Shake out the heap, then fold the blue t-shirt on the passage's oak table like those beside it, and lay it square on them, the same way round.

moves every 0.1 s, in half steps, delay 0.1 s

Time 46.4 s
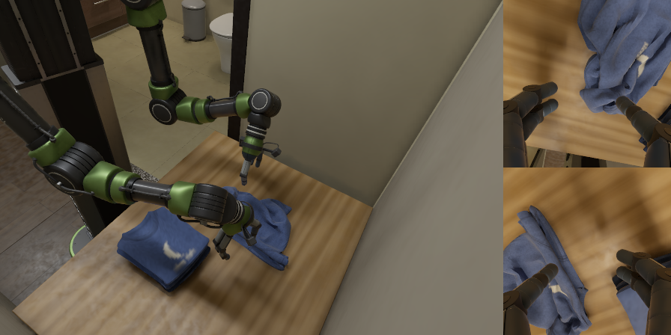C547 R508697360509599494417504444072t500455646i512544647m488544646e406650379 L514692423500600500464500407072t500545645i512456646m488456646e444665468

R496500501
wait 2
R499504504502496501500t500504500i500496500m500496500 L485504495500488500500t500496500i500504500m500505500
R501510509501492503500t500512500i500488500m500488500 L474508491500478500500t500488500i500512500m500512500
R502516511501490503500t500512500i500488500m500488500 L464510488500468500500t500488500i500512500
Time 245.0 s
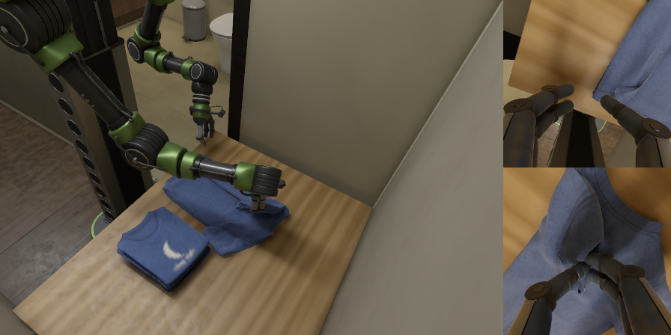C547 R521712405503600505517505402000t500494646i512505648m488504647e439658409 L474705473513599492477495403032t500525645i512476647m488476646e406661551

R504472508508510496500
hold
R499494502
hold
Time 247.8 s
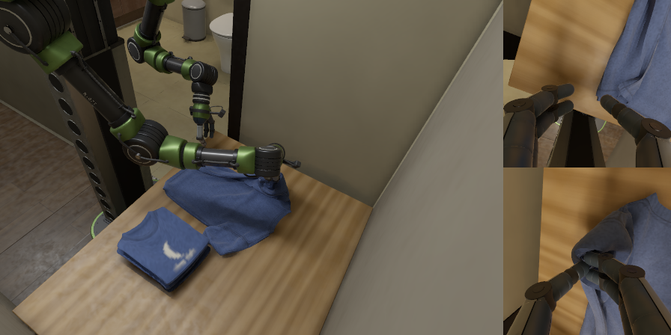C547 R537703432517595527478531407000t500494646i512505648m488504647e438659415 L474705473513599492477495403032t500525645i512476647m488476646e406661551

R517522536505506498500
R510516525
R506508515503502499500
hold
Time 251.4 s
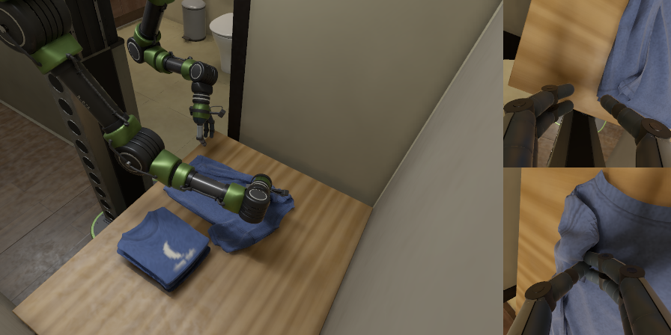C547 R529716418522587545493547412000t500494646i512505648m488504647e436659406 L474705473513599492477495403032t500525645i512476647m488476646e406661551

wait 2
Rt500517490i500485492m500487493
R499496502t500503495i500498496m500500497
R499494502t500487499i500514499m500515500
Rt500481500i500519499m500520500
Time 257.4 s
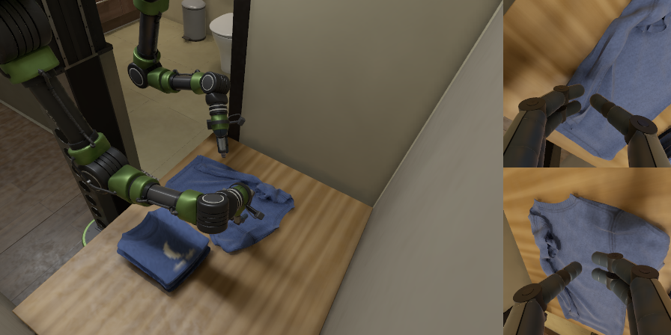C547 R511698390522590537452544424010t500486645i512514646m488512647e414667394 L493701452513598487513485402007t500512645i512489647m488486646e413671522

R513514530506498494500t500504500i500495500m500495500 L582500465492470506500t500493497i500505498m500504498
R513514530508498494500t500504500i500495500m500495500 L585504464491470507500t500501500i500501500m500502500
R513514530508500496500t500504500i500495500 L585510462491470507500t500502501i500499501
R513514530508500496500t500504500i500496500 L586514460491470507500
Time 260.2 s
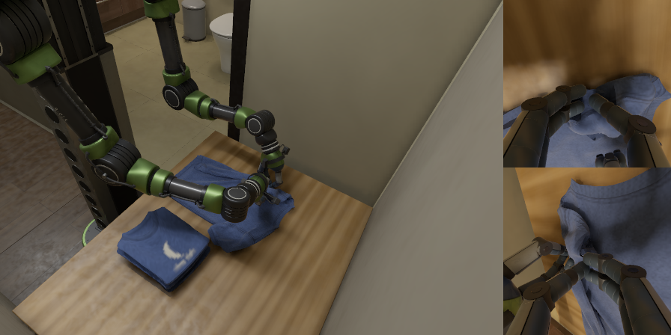C547 R527710416529582549457557429000t500494645i512504646m488503646e421665400 L534719434504599491566490425003t500511645i512490647m488490646e448674499

hold
hold
L498500499
L498502499
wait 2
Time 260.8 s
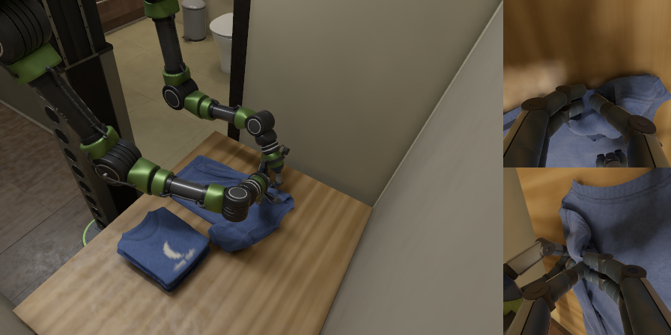C547 R528710416529582549457557429000t500494645i512504646m488503646e421665400 L534719434504599491566490425003t500511645i512490647m488490646e448674499

hold
L497500501
hold
L497502501
Lm500500501
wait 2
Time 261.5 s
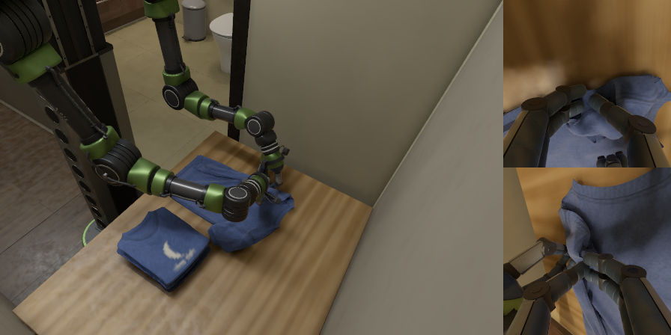C547 R528710416529582549457557429000t500494645i512504646m488503646e421665400 L534720434504599491566490425003t500511645i512490647m488490647e448674499

hold
L500500500m500500499
hold
L500502500
hold
L498500499
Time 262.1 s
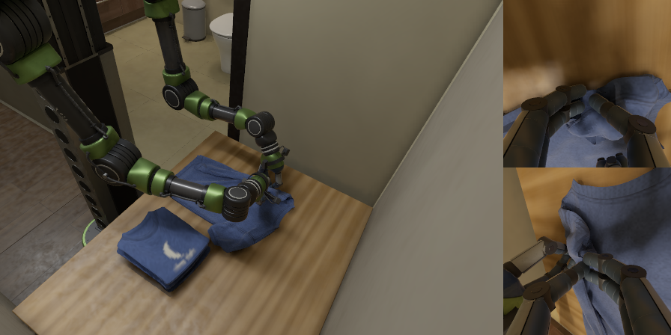C547 R528710416529582549457557429000t500494645i512504646m488503646e421665400 L535720434504599491566490425003t500511645i512490647m488490646e448674499

hold
L498500499
Lm500499501
L498502499
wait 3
R504510508500502500500
R506520513
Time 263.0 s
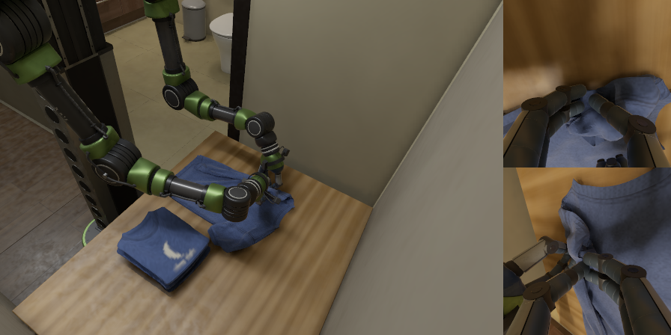C547 R528710416529582549457557429000t500494645i512504646m488503646e421665400 L534720433504599491566490425003t500511645i512490647m488490647e448674499

R507526515
R504526512
R500524506
R496520499
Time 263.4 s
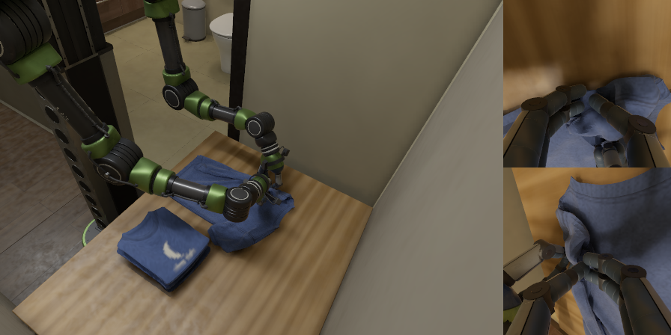C547 R529714418529582549457557430000t500494645i512504646m488503646e422665401 L534720434504599491566490425003t500511645i512490647m488490647e448674499

R492518493t500504498i500497498m500495498
R491514489t500511495i500492496m500490496
R488512485t500517491i500487493m500486493
R488508485i500488494
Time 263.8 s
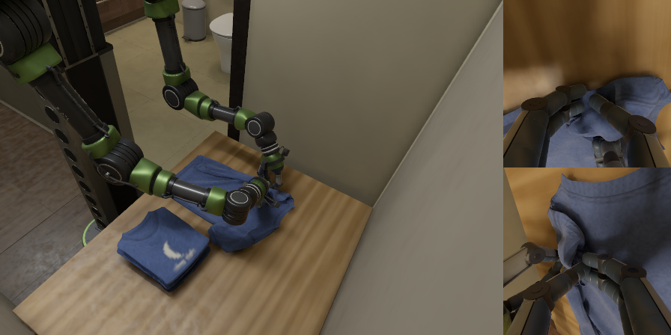C547 R528717417529582548457557430000t500496644i512503645m488502646e422665400 L534720433504599491566490425003t500511645i512490647m488490647e448674499

R486506485
R485504482
R484502480
R482502479t500513492
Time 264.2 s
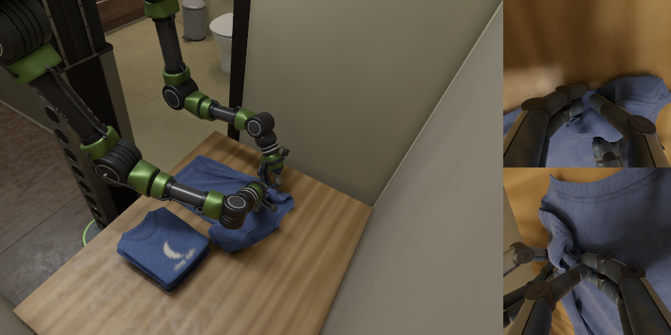C547 R526719415529582548457557430000t500498643i512502645m488501646e421665400 L534720433504599491566490425003t500511645i512490647m488490647e448674499

R482500479
R482500479
R481500476
R481500476m500488494
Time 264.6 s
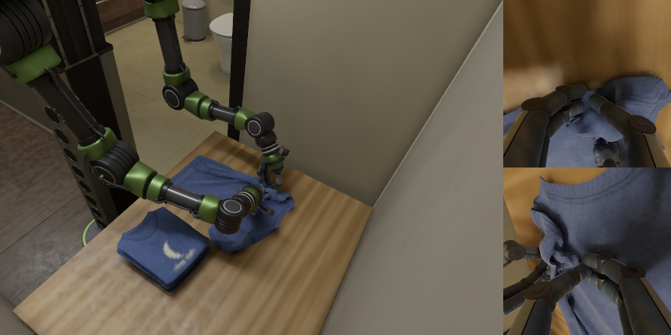C547 R524719411529582548457557430000t500498643i512502645m488501646e419666399 L534720433504599491566490425003t500511645i512490647m488490647e448674499

R479500476
R481498476t500507496i500494497m500493496
R485498482t500501500i500499500m500498499
Rt500498501i500502501m500501500
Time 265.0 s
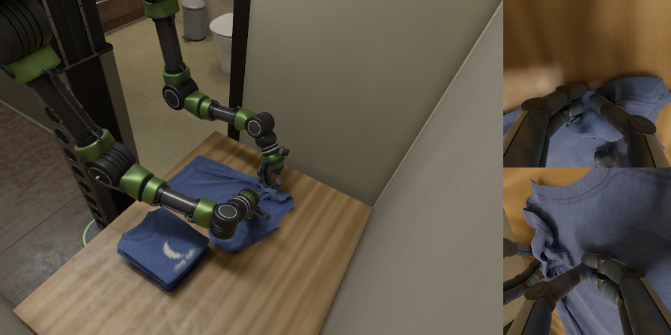C547 R521719408529582548457557430000t500497643i512502645m488501646e417667398 L534720433504599491566490425003t500511645i512490647m488490647e448674499

Rt500498500m500501500
Rt500499500
hold
Lm500499501
R501496504501500498500t500498500i500502500m500502500
R507492511505502498500t500491501i500509501m500509501
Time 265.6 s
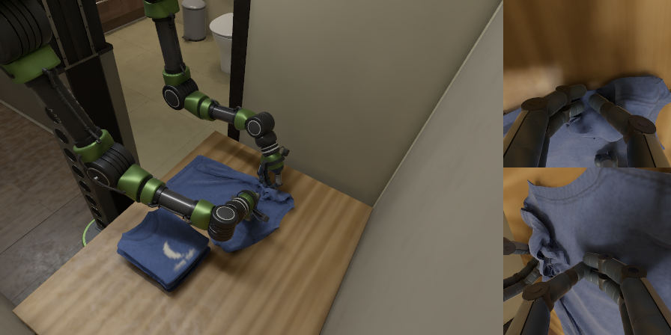C547 R520719406529582548457557430000t500495644i512504646m488503646e417667398 L534720433504599491566490425003t500511645i512490647m488490647e448674499

R511488517508502496500t500484501i500516501m500517501
R514486520510502497500t500484501i500516501m500517501
R514486520510502495500
R516490520510502495500t500496500i500505500m500505500
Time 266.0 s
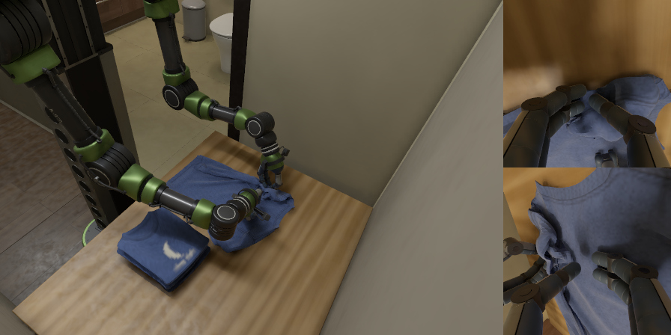C547 R521718408531580551457560432018t500481645i512517647m488517647e417667398 L534720433504599491566490425003t500511645i512490647m488490647e448674499

R516494522510502497500
R518496527507502498500
R517500529t500501501 Lm500498500
R519504532
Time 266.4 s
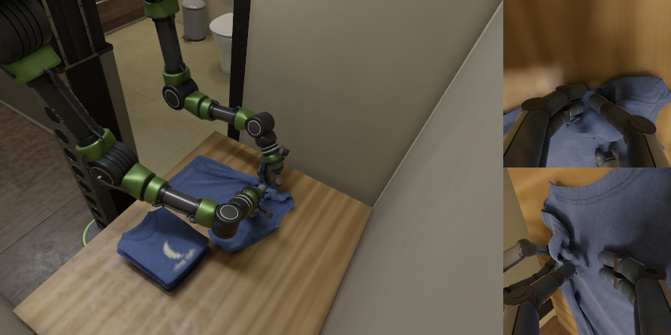C547 R525716412533577555457564436027t500477645i512522647m488522647e419666398 L534720433504599491566490425003t500511645i512490647m488490647e448674499

R514504528
R509502518
hold
Lm500499501
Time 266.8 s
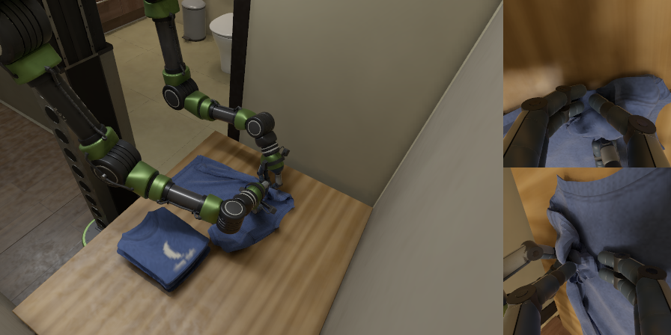C547 R527717417533577555457564436026t500478646i512522647m488522647e421665399 L534721433504599491566490425003t500511645i512490647m488490646e448674499

hold
hold
R499500502t500506500i500494500m500495500
R501502504
R501502504t500506500i500494500m500494500
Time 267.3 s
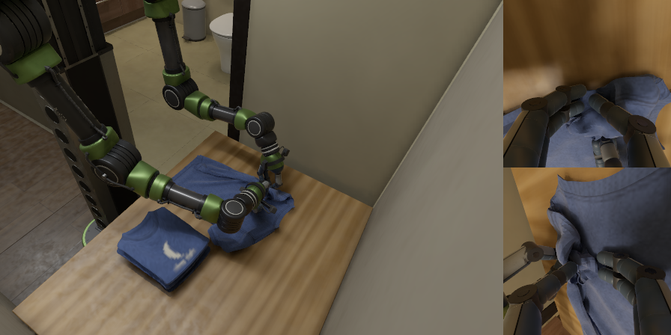C547 R528718417533577555457564436019t500482646i512518647m488518647e421665399 L534720433504599491566490425003t500511645i512490647m488490646e448674499

R501502504t500506500i500494500m500494500
R501502504t500506500i500494500m500494500
R500504506t500506500i500494500m500494500
R500504506t500506500i500494500m500494500
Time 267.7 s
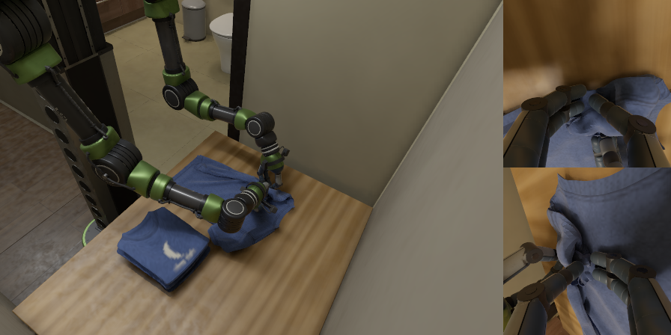C547 R528718418533577555457564436007t500488646i512512647m488513647e421665400 L534720433504599491566490425003t500511645i512490647m488490646e448674499

R500504506t500506500i500494500m500494500
R502504505t500506500i500494500m500494500
R502504505t500506499i500494499m500494499
Ri500494499m500494499
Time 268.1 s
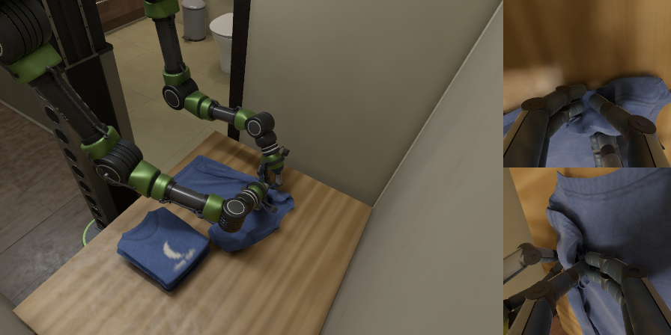C547 R528719419533577555457564436000t500495646i512506647m488506647e422665400 L534720433504599491566490425003t500511645i512490647m488490647e448674499

Rt500506497i500495498m500496498
Rt500513493i500490495m500491495
Rt500519489i500485492m500486493
Rt500520489i500484492m500485493
Rt500518490
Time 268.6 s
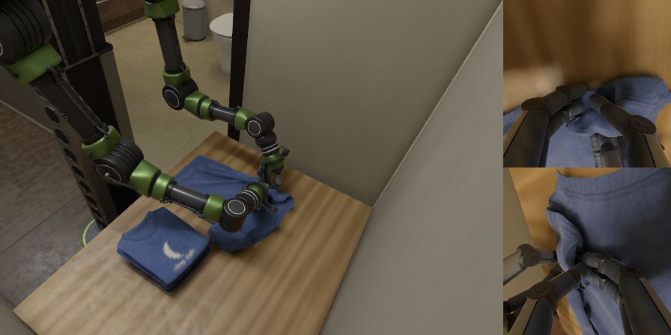C547 R529719419533577555457564436000t500499644i512503646m488503646e422665400 L534720433504599491566490425003t500511645i512490647m488490647e448674499

hold
Rm500486493 Lm500499501
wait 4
R494496494
R489492488
R483492481
R482492479
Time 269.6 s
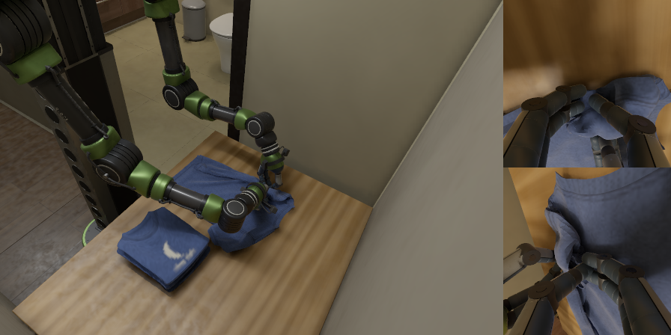C547 R528719417533577555457564436000t500499644i512502646m488503646e421665400 L534720433504599491566490425003t500511645i512490647m488490647e448674499

R484496480
R486496480
R486498480
R485500482
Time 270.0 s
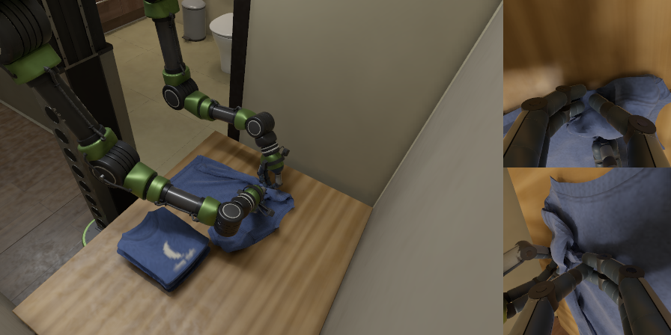C547 R525718414533577555457564436000t500499644i512502646m488503646e419666399 L534720433504599491566490425003t500511645i512490647m488490647e448674499

R483500481
R483500481t500496501i500502500m500501500
hold
Ri500501500
